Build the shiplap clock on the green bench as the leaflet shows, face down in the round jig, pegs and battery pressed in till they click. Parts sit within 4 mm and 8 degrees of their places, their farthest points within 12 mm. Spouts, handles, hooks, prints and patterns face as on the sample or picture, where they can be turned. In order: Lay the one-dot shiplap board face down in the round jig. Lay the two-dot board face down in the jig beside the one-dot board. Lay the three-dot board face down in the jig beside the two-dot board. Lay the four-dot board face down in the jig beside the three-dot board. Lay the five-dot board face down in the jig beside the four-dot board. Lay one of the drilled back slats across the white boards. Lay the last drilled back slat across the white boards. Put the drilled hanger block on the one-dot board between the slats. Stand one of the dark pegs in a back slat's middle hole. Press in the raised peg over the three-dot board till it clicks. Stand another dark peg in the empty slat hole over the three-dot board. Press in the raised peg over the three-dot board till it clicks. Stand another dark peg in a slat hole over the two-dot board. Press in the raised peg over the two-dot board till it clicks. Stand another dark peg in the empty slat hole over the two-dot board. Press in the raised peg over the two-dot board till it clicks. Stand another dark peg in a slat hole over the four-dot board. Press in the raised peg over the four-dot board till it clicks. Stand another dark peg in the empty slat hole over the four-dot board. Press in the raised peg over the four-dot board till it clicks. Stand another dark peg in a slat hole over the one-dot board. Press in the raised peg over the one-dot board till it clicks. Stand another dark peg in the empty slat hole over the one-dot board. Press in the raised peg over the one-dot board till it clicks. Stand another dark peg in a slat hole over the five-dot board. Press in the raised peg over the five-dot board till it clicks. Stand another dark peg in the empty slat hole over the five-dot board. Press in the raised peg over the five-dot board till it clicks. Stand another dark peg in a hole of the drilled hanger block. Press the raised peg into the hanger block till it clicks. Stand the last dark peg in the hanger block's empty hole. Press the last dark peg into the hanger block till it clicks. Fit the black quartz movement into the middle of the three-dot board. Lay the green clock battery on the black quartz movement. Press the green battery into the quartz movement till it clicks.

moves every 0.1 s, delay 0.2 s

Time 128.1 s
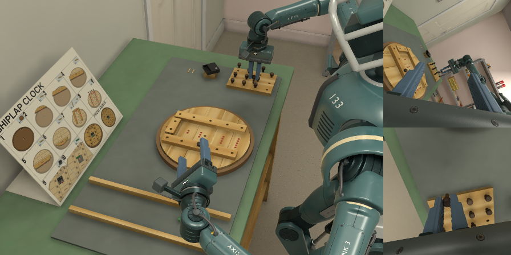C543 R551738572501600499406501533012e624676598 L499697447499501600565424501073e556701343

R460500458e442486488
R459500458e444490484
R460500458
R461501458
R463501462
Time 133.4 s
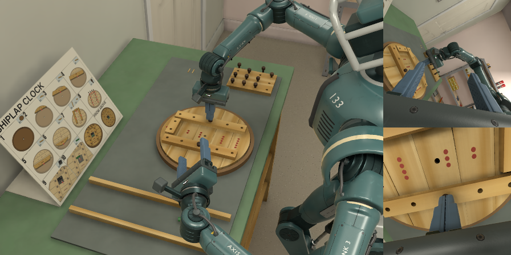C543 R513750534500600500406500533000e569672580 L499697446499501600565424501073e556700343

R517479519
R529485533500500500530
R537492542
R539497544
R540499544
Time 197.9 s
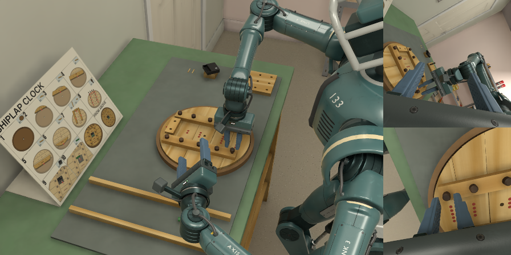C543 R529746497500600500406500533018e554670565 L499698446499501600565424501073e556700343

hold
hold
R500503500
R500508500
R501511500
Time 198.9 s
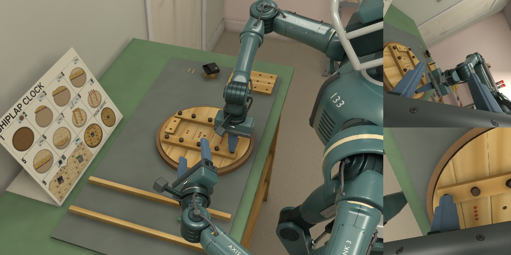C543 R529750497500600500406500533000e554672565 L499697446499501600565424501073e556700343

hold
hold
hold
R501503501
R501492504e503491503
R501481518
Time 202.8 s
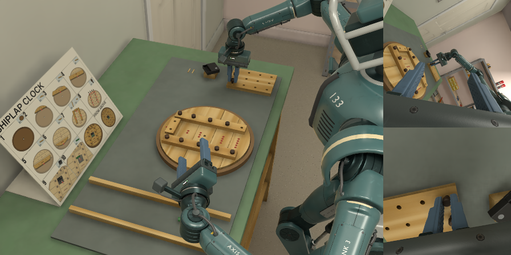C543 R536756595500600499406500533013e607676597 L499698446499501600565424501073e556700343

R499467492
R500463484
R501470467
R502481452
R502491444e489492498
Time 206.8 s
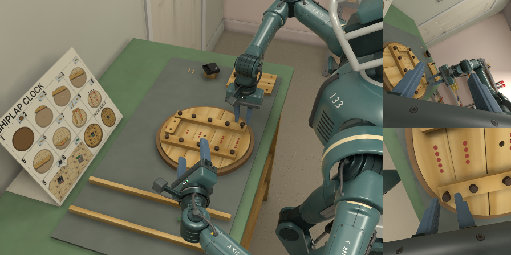C543 R539746526500600500406500533023e578671587 L499698446499501600565424501073e556700343

hold
hold
R500501500
R500505500
R500510500
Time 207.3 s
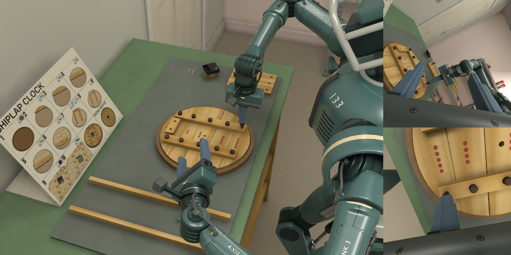C543 R539746526500600500406500533000e578671587 L499698446499501600565424501073e556700343

R500512500e498503500
R501514500e498503500
R501517500e497506499
R502520500e497509499
R501517500e498507500
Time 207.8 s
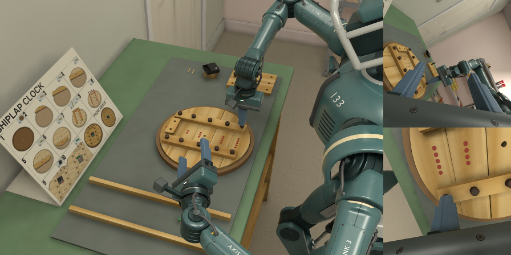C543 R539748525499600500406499533000e577671587 L499697446499500600565424501073e556700343

hold
hold
hold
R501502501
R501491504
R501480521
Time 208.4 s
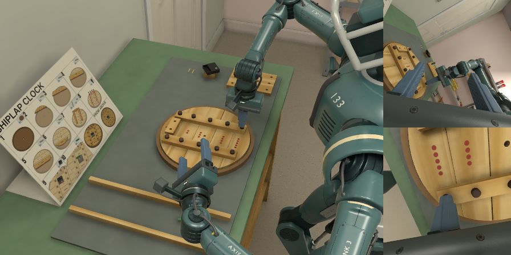C543 R539750525499600500406499533000e577672586 L499698446499500600565424501073e556700343

R501474539500500500530
R500482553
R499492560
R500498562e544503514
R501500561e537503509
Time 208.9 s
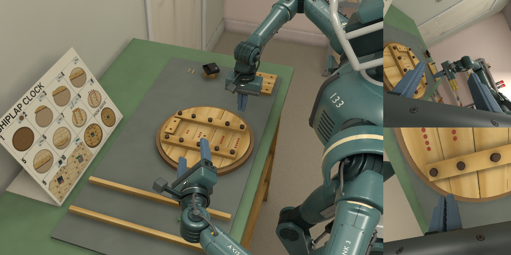C543 R540742540500600500406500533007e590670593 L499697446499501600565424501073e556700343

R500501562500501500500e531505506
R500501561e526505504
R500501562
R500502560
R500507560
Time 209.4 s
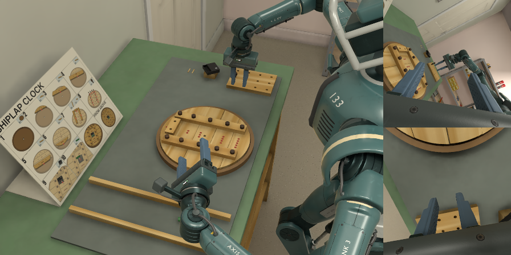C543 R539741573500600498406501534030e610672597 L499697446499501600565424501073e556700343

R501513557
R501523541
R500530523
R499529510
R499521503
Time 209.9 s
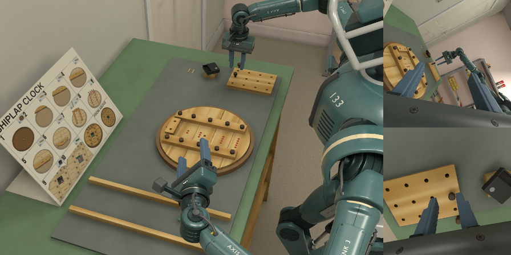C543 R540747602500600498406500534030e613675598 L499698447499501600565424501073e556700343

R500511499
hold
hold
hold
R499499500
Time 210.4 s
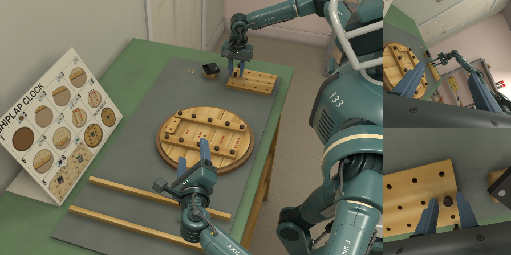C543 R540756604500600499406500534030e611677598 L499698446499501600565424501073e556700343

R498499501500500500470
hold
hold
R500500499
hold
hold
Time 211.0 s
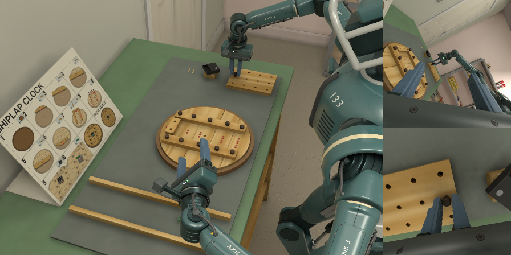C543 R539756604500600499406500534014e610677598 L499698446499501600565424501073e556700343

hold
hold
R500489500
R499477499
R494465493e502490499
R488462484e495488499
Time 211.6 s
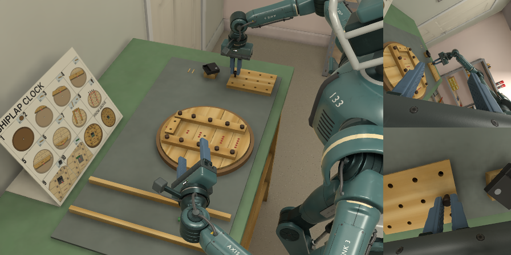C543 R539753604500600499406500534013e611677598 L499698447499501600565424501073e556700343

R477470469e481488497
R469484458
R464493452
R463497450
R465500452
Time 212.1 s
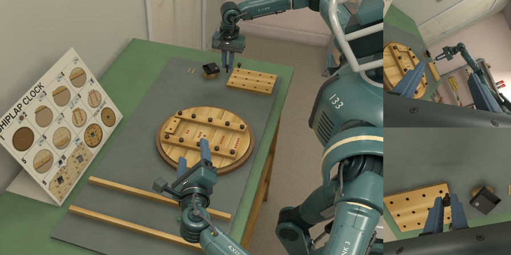C543 R526738587500600499406500534013e600670596 L499698447499501600565424501073e556701343

R464500452
R465500452
R464500451
R464500451
R464500451e459496469
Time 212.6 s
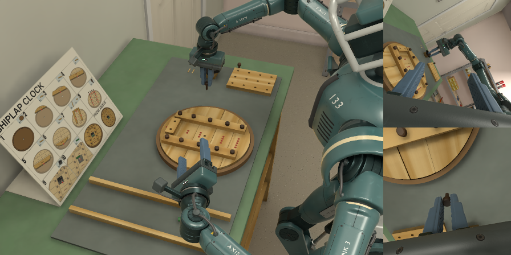C543 R509738564501600499406501534013e581669589 L499698447499501600565424501073e556701343

R465500451
R464500452
R465501453
R467501456
R475503466
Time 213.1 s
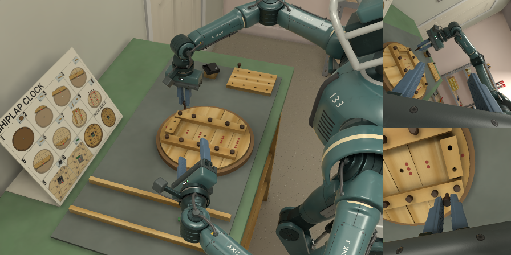C543 R490738538501600499406501534013e559669571 L499698447499501600565424501073e556700343

R483505477
R492504489
hold
hold
R500499501
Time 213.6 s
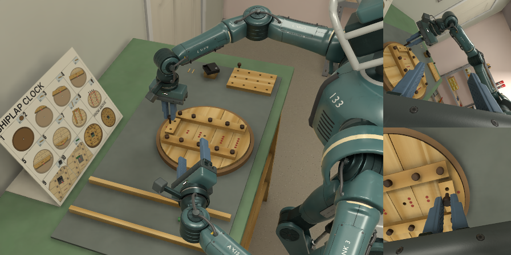C543 R480740524500600499406501534013e548672555 L499698446499501600565424501073e556700343

R500500500
R500506500
R500513500
R500517500
R500517500
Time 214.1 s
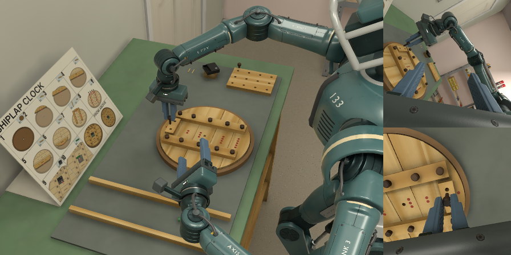C543 R480741524500600499406500534013e548673555 L499698446499501600565424501073e556700343

R500514500
R500511500
R500510500
R500510500500500500513
R501510501
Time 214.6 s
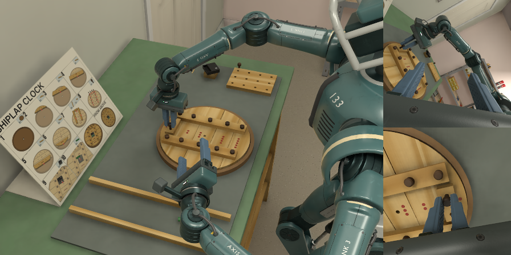C543 R480748524500600499406500534013e547677554 L499698446499501600565424501073e556700343

hold
R500499500
R500497499
R500491500
R500485500
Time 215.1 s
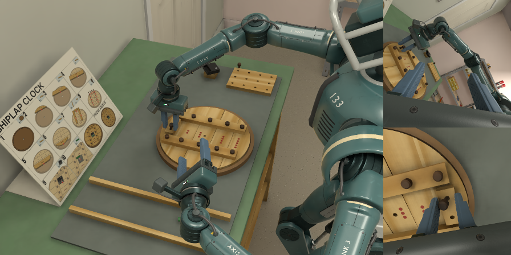C543 R480751524500600499406500534026e547678554 L499698446499501600565424501073e556700343

R500486500
R500491500
hold
hold
R500500500500500500474
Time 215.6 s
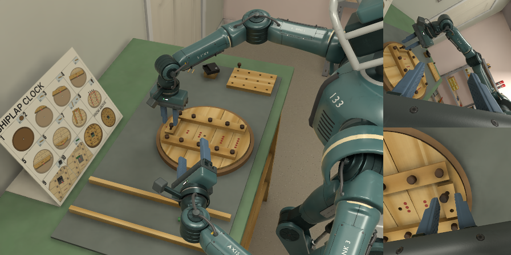C543 R480745524500600499406500534026e548675555 L499698446499501600565424501073e556700343

hold
hold
hold
hold
hold
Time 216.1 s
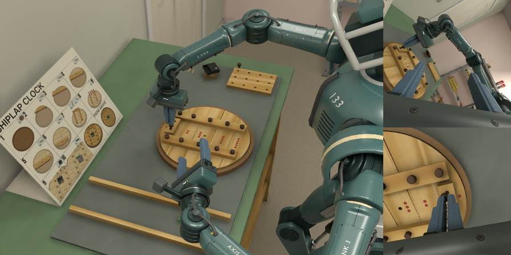C543 R480745524500600499406500534000e548675555 L499698446499501600565424501073e556700343

R500501500
R500505499
R500510499
R500514500
R500518501
R501520500
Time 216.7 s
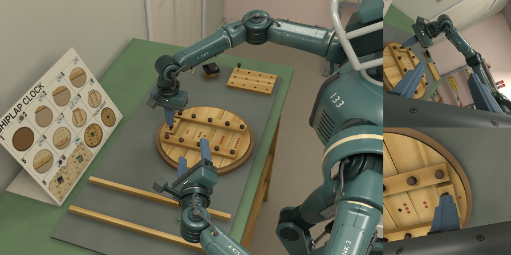C543 R480746524499600499406500534000e548676554 L499697446499500600565424501073e556700343

R502521499
R503522499
R503521499
hold
hold
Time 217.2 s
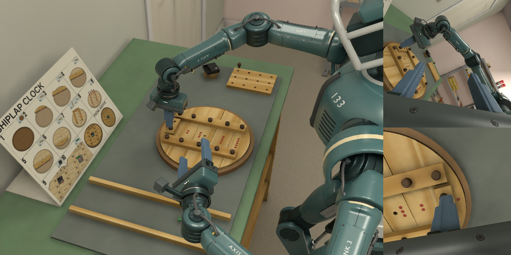C543 R479749525498600500406499535000e547677554 L499698446499501600565424501073e556700343

R504503497
R506492500
R511481515
R519475530500500500530
R528482541e527481540
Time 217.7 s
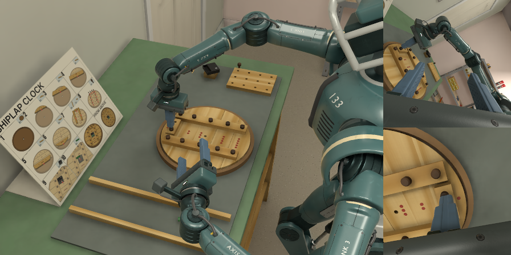C543 R481748525500600499406500534000e548677555 L499698446499501600565424501073e556700343

R531492547
R532498548
R532499548
R532500549
R532501548
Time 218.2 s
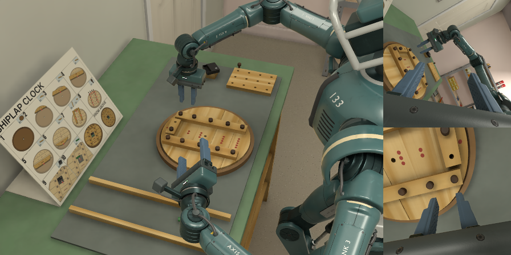C543 R496741548500600499406500534030e562670575 L499698446499501600565424501073e556700343

R532501548
R532500548
R533500549
R532500549
R532500549e538502513
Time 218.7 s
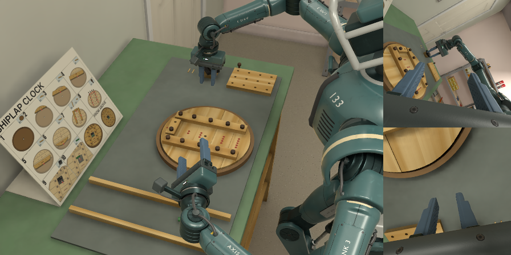C543 R513741574499600499406500534030e583670590 L499698446499501600565424501073e556700343

R532500548e535502510
R532501548500499500500e534503508
R532502548e530505506
R532503548e527504504
R531505546
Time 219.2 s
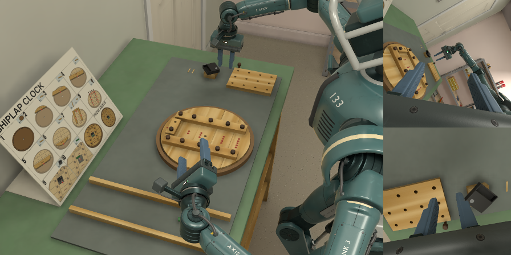C543 R532741603499600499406500533030e607673597 L499698446499501600565424501073e556700343

R525511537
R519516527
R510518514
R503516505
R499511500
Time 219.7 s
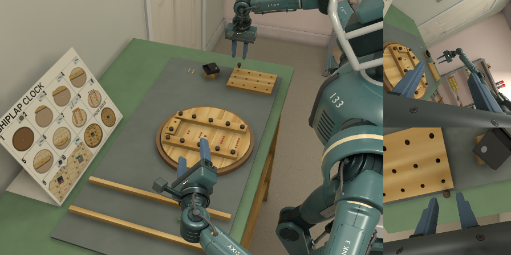C543 R544747620499600499406499533030e614675598 L499698447499501600565424501073e556700343

hold
hold
hold
R501505500
R501510500
R501513500500500499500
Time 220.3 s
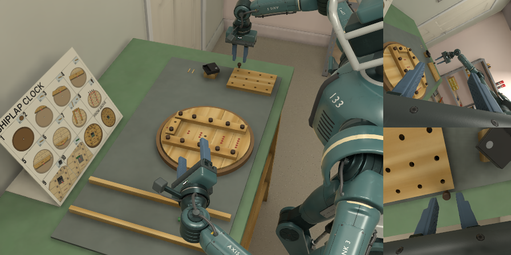C543 R544750620499600499406499533030e614676598 L499698446499501600565424501073e556700343

R500512500
R500508500
hold
hold
R500500500500500500470
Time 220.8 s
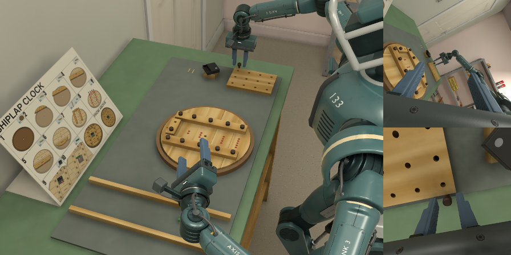C543 R544756620500600499406500533030e612677598 L499698447499501600565424501073e556700343

hold
hold
hold
hold
hold
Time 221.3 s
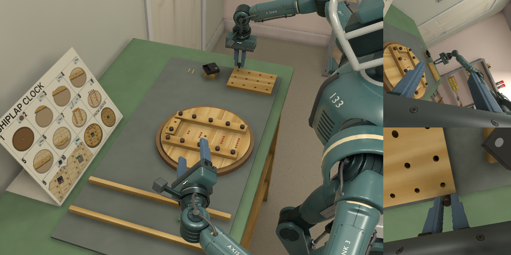C543 R544756620500600499406500533013e612677598 L499698446499501600565424501073e556700343

hold
hold
R500489500
R499478499
R495467494
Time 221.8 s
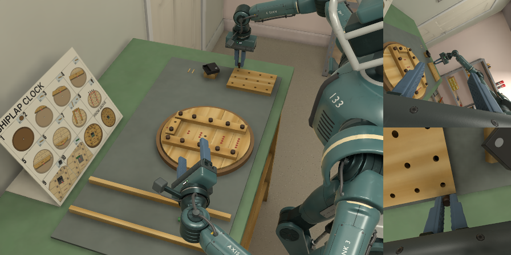C543 R544756620500600499406500533011e612677598 L499698446499501600565424501073e556700343

R491464487
R481471473
R472482461e481491498
R467491455e474489496
R466496453
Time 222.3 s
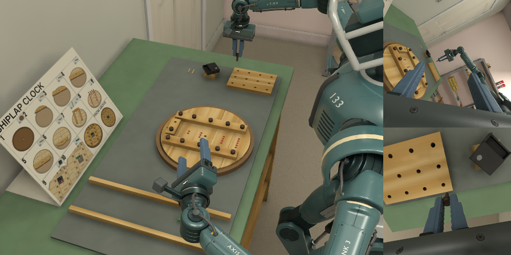C543 R540741614500600499406500533012e613674598 L499698447499501600565424501073e556700343

R467499453
R467500453
R467501452
R467501453
R467500453
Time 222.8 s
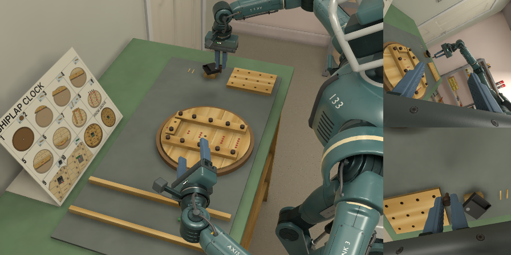C543 R521738587501600499406501533013e592670593 L499698447499501600565424501073e556701343

R467500453
R467500453
R467500453e461497474
R466500453e461497470
R467500454
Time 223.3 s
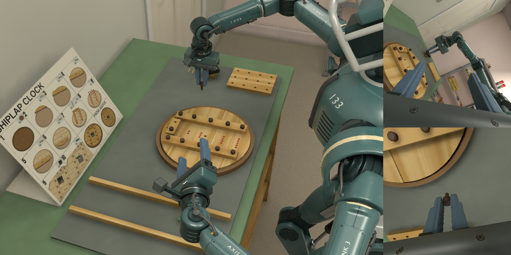C543 R505738564501600499406501533013e575669585 L499698447499501600565424501073e556701343

R468501455
R470501459
R477503467
R485506479
R492504490
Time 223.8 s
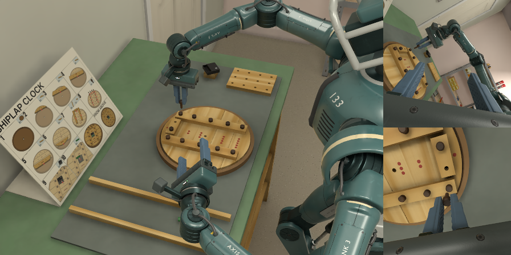C543 R488739540501600499406501533013e556670567 L499698447499501600565424501073e556700343

hold
R500500500
hold
R500501500
R501506499
R502512497
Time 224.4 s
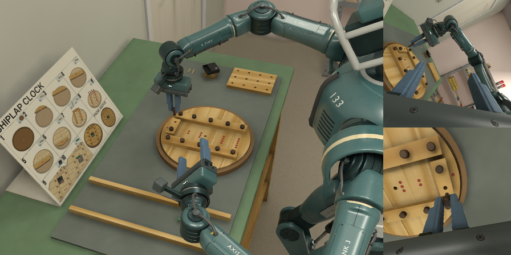C543 R483740534501600499406501533013e552672562 L499698447499501600565424501073e556700343

R502516497
R501517499
R500515500
R500511500
R500509500
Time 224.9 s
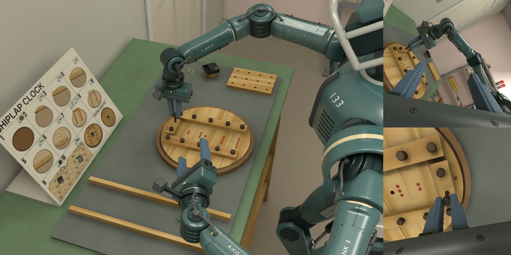C543 R484746533501600499406501533013e552675562 L499698446499501600565424501073e556700343

R500512500500500500513
hold
hold
R500499500
R500497500
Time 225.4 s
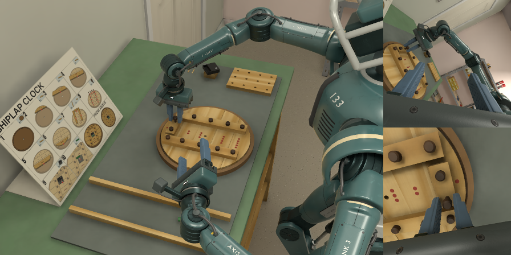C543 R484751533501600499406501533025e551677561 L499698447499501600565424501073e556700343

R500491500
R500484500
R500486499
R500492499
hold
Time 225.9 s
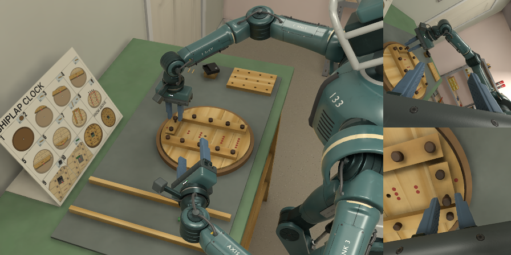C543 R484747533500600499406500533026e552675562 L499698447499501600565424501073e556700343

hold
hold
R500500500500500500474
hold
hold
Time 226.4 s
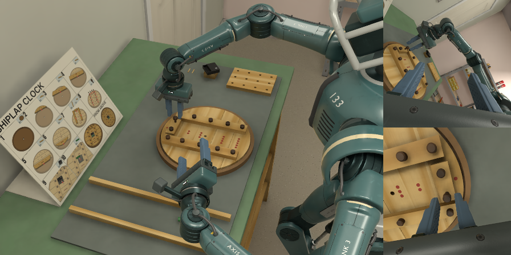C543 R484745533500600499406501533026e552674562 L499698446499501600565424501073e556700343

hold
hold
hold
R500503500
R500508500
